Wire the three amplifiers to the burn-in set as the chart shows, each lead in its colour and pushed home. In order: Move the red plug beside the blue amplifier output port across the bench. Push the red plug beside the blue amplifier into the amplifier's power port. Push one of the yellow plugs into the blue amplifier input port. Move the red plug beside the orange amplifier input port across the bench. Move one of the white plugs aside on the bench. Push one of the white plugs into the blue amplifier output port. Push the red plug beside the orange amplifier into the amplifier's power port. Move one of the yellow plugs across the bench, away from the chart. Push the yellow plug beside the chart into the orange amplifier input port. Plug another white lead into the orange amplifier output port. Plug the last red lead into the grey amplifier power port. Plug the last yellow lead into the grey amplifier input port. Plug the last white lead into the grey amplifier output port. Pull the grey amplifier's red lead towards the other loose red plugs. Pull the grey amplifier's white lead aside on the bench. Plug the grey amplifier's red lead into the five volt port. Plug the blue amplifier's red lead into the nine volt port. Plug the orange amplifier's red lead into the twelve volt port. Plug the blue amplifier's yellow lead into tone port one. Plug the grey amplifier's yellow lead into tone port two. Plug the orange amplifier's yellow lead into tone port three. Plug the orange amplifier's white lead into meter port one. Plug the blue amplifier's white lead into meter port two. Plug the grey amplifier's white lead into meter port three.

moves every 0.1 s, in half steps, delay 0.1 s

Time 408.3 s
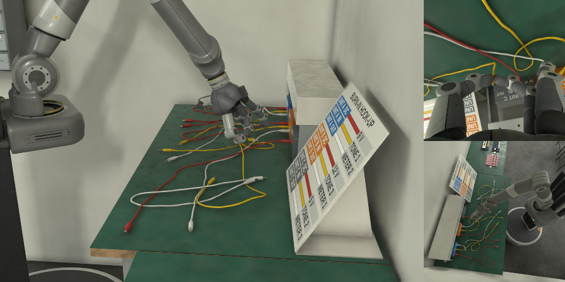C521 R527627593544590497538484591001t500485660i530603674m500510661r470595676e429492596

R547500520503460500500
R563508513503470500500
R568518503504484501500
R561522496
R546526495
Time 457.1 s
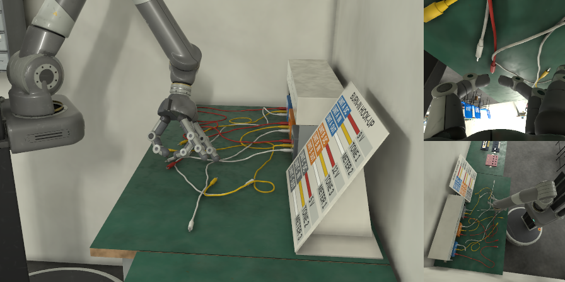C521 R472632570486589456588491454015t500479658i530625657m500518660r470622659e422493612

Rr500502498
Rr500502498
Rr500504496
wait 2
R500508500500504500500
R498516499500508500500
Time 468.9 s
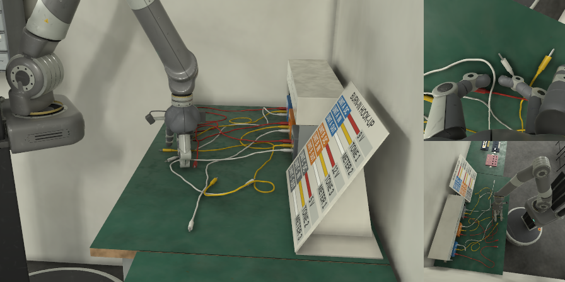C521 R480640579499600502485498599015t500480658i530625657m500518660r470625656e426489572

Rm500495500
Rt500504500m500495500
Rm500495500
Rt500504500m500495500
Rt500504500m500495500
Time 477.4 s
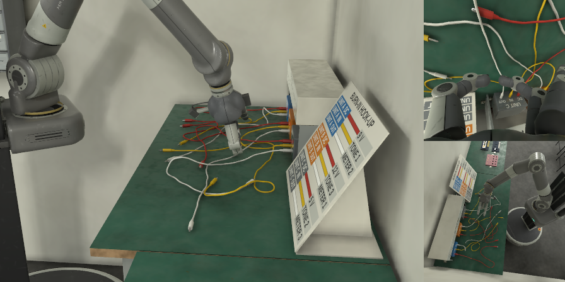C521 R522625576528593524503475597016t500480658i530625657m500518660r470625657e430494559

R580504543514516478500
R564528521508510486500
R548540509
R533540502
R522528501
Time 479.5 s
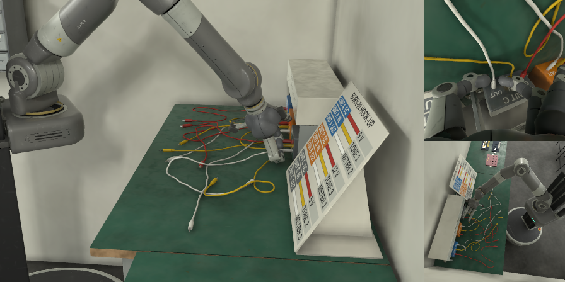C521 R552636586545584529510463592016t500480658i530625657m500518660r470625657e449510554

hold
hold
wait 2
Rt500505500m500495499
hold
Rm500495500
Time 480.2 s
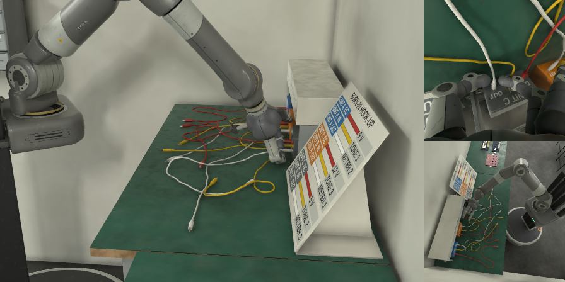C521 R552636586545584529510463592014t500480658i530625657m500517660r470625657e449511554

Rt500504500m500496500
Rm500496500
Rt500499500m500495500
Rt500505497i500497502m500491495r500497503
Rt500512493i500494505m500481488r500493506
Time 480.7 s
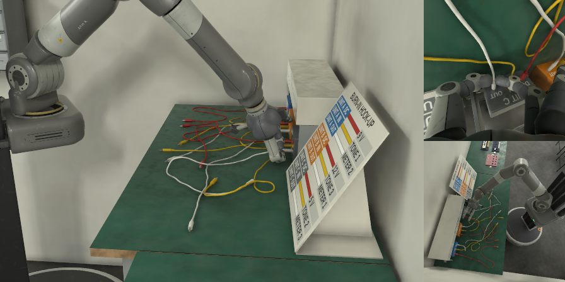C521 R552636586545584529510463592003t500484658i530624657m500511661r470625657e449511554

Rt500517490i500493506m500475482r500493506
Rt500516490i500492506r500492506
R503498500i500492506r500492506
Ri500492506r500492506
R505498496i500492505r500492506
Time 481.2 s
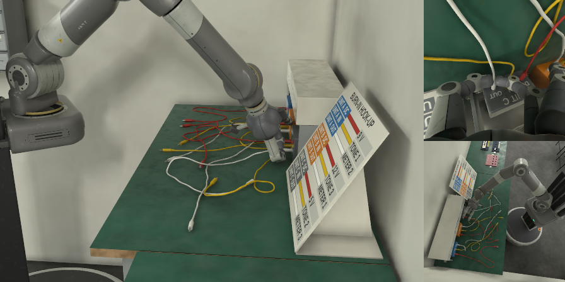C521 R552636587545584529510463592000t500487657i530613666m500510659r470617663e449511554

R508498496i500492505e504500511
R511498496i500492505r500492506
R514498495i500492505
R516498495
R518498493
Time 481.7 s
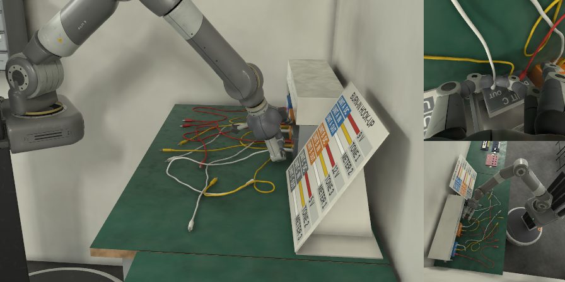C521 R553636587545584530509462592000t500487656i530601674m500510659r470616664e450511554

R518498493
hold
R514500495
R508500496
R505500496
hold
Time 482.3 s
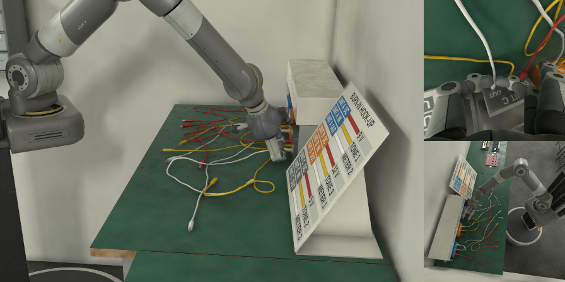C521 R553636587546584530509462592000t500487656i530599675m500510659r470616664e450511554

hold
R502500497t500513493i500502499m500478486r500495504
R500500497t500505496i500512493m500489493r500501499
Rt500496500i500515490m500503499r500505496
R500500497t500493501i500521485m500508501
R490494497t500493501i500516487m500509501r500505496
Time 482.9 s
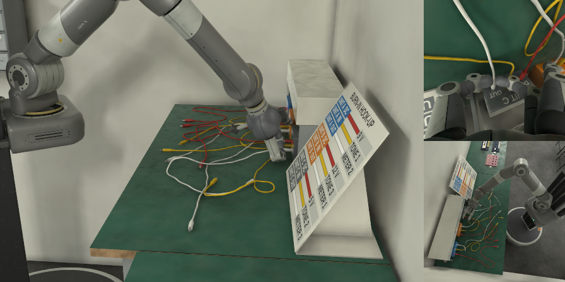C521 R553636587546584530509462592002t500485657i530609669m500511659r470618663e449511554

R477486498r500505495
R460482497500504500500t500498501m500502501
R448484499497508500500i500503497r500504496
R445488496494522501500i500503497m500499500r500503497
R450490497493538502500i500503497r500503497
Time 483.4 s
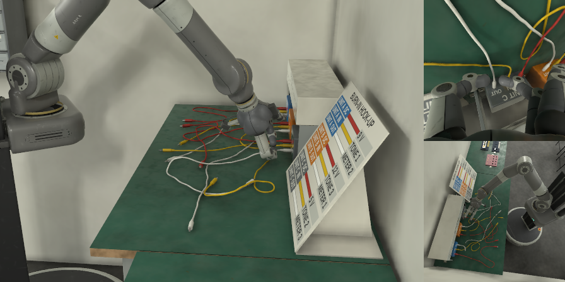C521 R545633585547584527513463592016t500479658i530620661m500519660r470620661e443505555

R460494497493538502500i500503497
R470496497493530502500i500506495r500503497
R476500495493524502500r500503497
R477500498496524502500i500505496r500503497
R477500498496524502500i500503497r500503497
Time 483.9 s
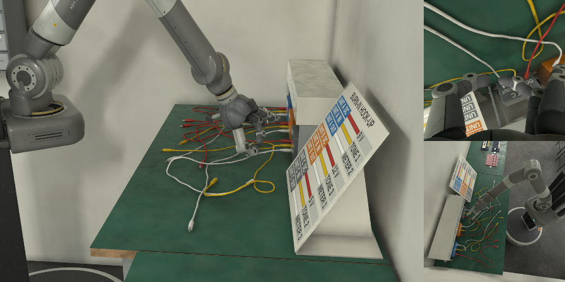C521 R534631584551586508540468586016t500479658i530622660m500518660r470618663e436495575

R478500496494522501500
R477500498493522502500
R477500498495522504500e484502581
R477500498495524504500r500506495e484504578
R478502496495524504500e485508579
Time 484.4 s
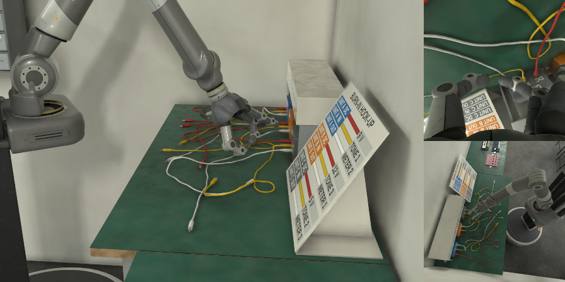C521 R528631583550587494559472576016t500479658i530625657m500518660r470615665e432494594

R478502499496522502500e484512581
R474502498495526504500r500505496e482518584
R472502497495530504500r500505496
R471502496495532504500r500505496
R468502496494534505500r500504496e479530584
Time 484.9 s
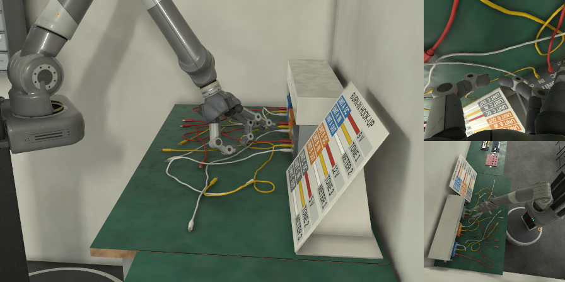C521 R520631582544588480576475560016t500479658i530625657m500518660r470621661e427497614

R458504493494542508500e477540590
R447504490493556510500e477554600
R443504492493560510500e482560594
R444504491494560511500
R452504491496552512500
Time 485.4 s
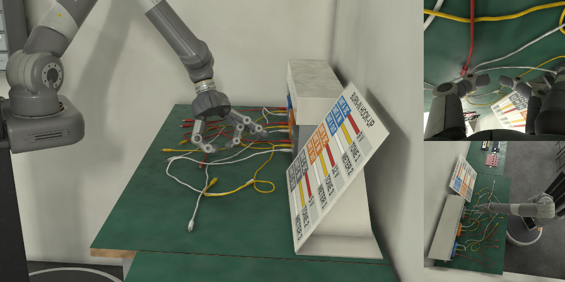C521 R507632579524588460596483521016t500479658i530625657m500518660r470624657e421507637

R459504492497544510500
R466504492498536509500
R473504492500528507500
R485502494499518504500
R491502496500508503500
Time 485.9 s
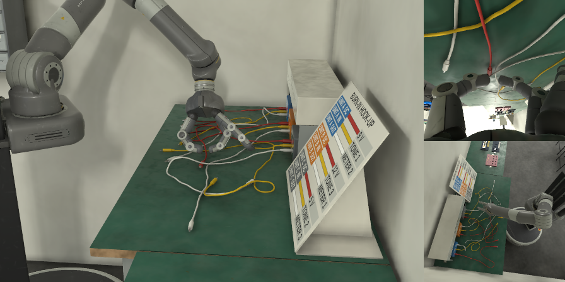C521 R496632577500589454598490481016t500479658i530625657m500518660r470625657e422516646

R496500499500504503500
hold
hold
hold
hold
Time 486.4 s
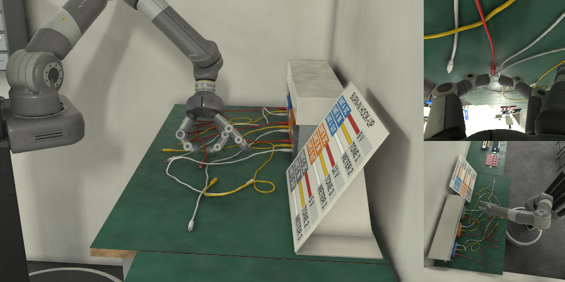C521 R495632577497589454597492477016t500479658i530625657m500518660r470625657e423517646

R500500500500506500500t500498500m500502500
R501500498501516498500
R502500497501526498500
R501500496500534500500
R501498496500544500500
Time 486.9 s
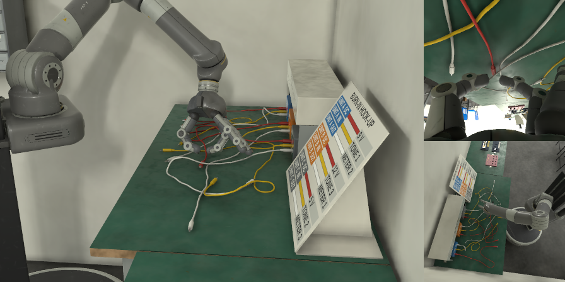C521 R495632576491589455592491463019t500478658i530625657m500520660r470625657e425519646

R502498494503552500500e542536497
R502500491503558500500
R500502490503564500500
R500500490503566500500
R502500491503564500500
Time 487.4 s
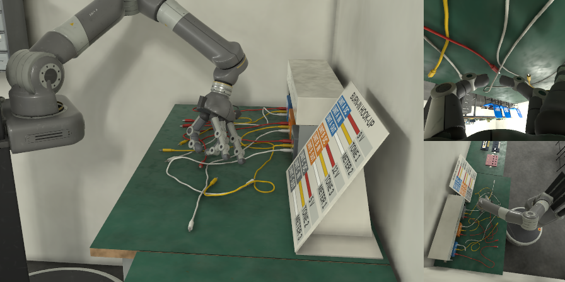C521 R494632575470590468559491420019t500477658i530625657m500520660r470625657e437528644

R500500493501564498500
R499500492501564498500
R498500489503564500500
R498500489503564500500e537518468
R497500490501564498500
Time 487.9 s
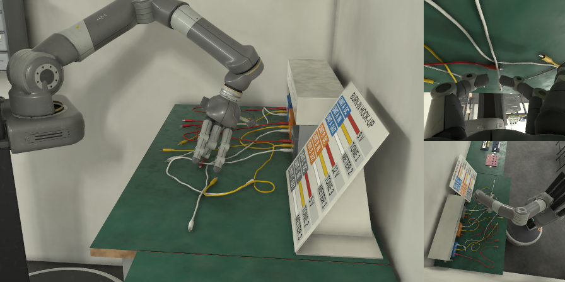C521 R494632573458590492500492400019t500477658i530625657m500520660r470625657e449534636

R499500492501564498500
R497500490501564498500
R496500489500564497500
R494500491500564497500
R496500492501564498500e514516491
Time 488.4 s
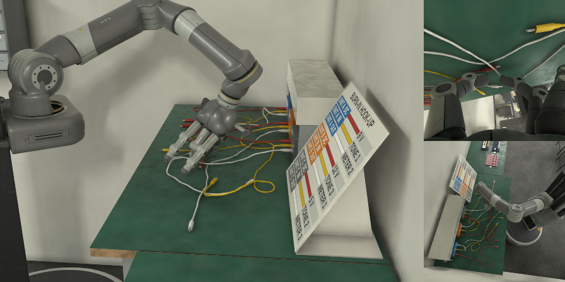C521 R493632571463591518440492420019t500477658i530625657m500520660r470625657e456538629

R496500492500562500500
R496500492498560499500
R495500494500554497500
R496502495501544498500
R498502496500534500500
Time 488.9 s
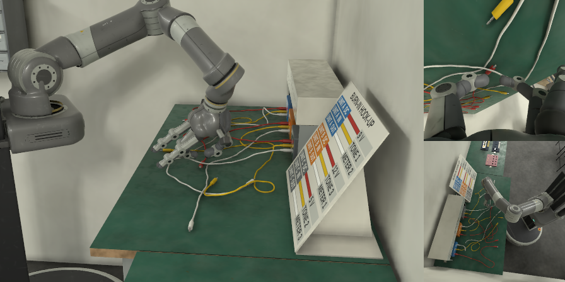C521 R493632569480592534407493465019t500477658i530625657m500520660r470625657e459542628

R498502496500526500500
R498500499500516500500
R498500499500508500500
R500500500500504500500
hold
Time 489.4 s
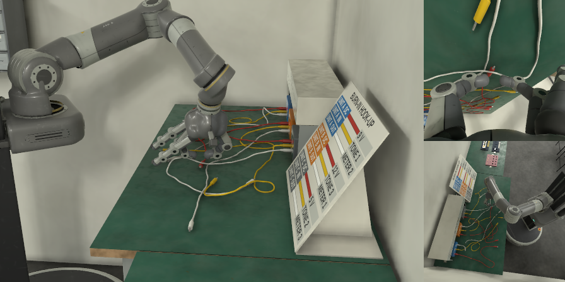C521 R492633569487592537402493483019t500477658i530625657m500520660r470625657e460544629

hold
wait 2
R500500500500492500500t500502499i500499501m500498499r500499501
R502498501500482500500t500504498i500495504m500495497r500495504
R502498504500474500500t500502499i500499500m500498499r500500501e498494499
R502498504500466500500t500503499i500498502m500497499r500498502
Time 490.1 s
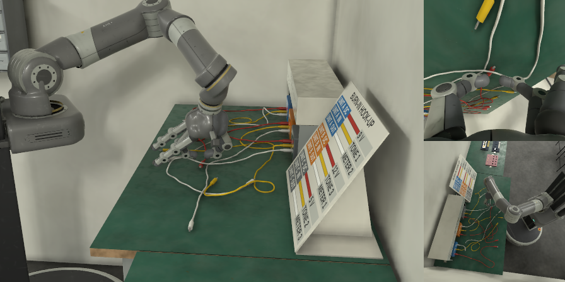C521 R493632569484592537403493477016t500479658i530623658m500518659r470623658e459543628

R502500504500456500500t500504498i500494505m500495498r500494505
R504498505502448501500i500492506r500492506
R505498506500442503500t500499501i500504497m500503502r500504497
R504500508499438502500t500497502
R504500511500436500500e488492513
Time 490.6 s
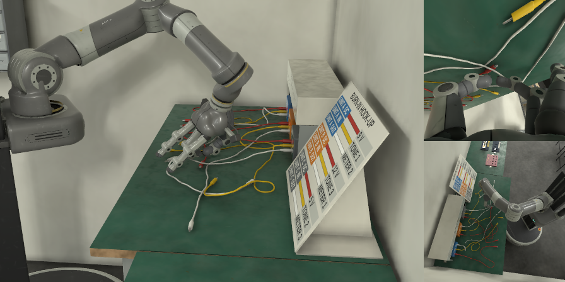C521 R493632570469591527423492437008t500483656i530618662m500514658r470619662e458539627

R503500510500436503500
R501500508500436503500
R503500510499436502500
R501498508499436502500
R503500510499436502500e472492531
